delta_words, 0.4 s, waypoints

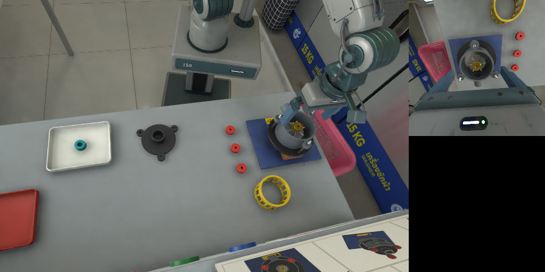R 320 493 325, 0 100 0, -98 0 -21, 110. Camera 1463, 10 88 46, 99 -11 0

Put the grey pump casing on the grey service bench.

R down 58 near 2
